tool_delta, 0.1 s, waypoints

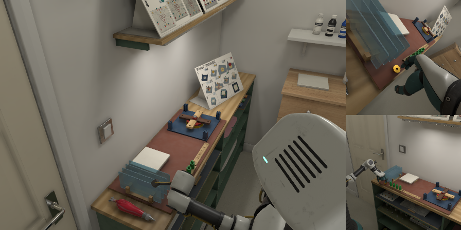R 15 914 791, 0 100 0, 1 0 100, 60, tips 15 10 125, 24 83 126, 6 87 125, -10 40 66, -21 39 60. Base. Camera 970, -1 54 84, 100 1 0

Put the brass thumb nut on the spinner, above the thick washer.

R505509494500500507482t500508500i500492500m500489500l501499499 B500501500
